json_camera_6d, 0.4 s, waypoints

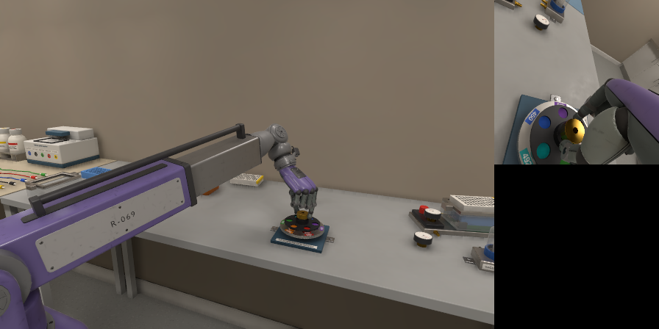R 160 136 855, -1 96 27, 66 21 -72, 12, tips 16 26 122, 15 72 123, 7 33 70, -8 28 65, -17 31 56. Base. Camera 431, 0 -96 -27
{"arm": {"position": [0.160, 0.136, 0.855], "rotation": [0.751, -0.169, 0.639, 0.660, 0.206, -0.722], "gripper": 0.012, "thumb": [0.016, 0.026, 0.122], "index": [0.015, 0.072, 0.123], "middle": [0.007, 0.033, 0.070], "ring": [-0.008, 0.028, 0.065], "little": [-0.017, 0.031, 0.056]}, "base": [0.000, 0.000, 0.000]}

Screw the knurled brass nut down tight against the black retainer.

{"arm": {"position": [0.159, 0.136, 0.855], "rotation": [-0.037, -0.268, 0.963, 0.999, -0.004, 0.037], "gripper": 0.019, "thumb": [0.015, 0.020, 0.122], "index": [0.015, 0.076, 0.123], "middle": [0.007, 0.034, 0.074], "ring": [-0.008, 0.029, 0.069], "little": [-0.017, 0.031, 0.060]}, "base": [0.000, 0.000, 0.000]}
